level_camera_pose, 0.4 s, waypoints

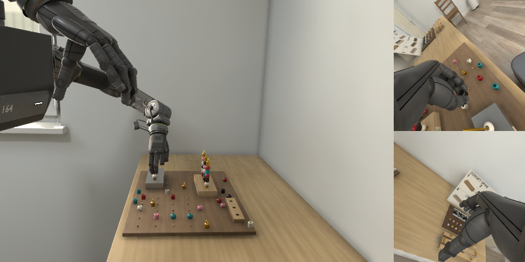R -137 38 416, 0 100 0, 100 0 -9, 81, tips 13 -10 103, 18 89 104, 3 90 105, -11 90 102, -24 88 86. L -127 324 956, 1 100 1, -11 -1 99, 6, tips 12 -28 105, 20 -47 106, 6 -47 105, -8 -34 51, -18 -34 47. Base. Camera 416, 1 20 98, 100 -3 0
R466510354500600500600500491081t500500500i500500500m500500500r500500500l500500500 L468581489501600501489499599006t500500500i500500500m500500500r500500500l500500500 B500500500

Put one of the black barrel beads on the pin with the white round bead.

L467568498501600501459500591000t501494498i500503499m500501500l500500499 B500499500
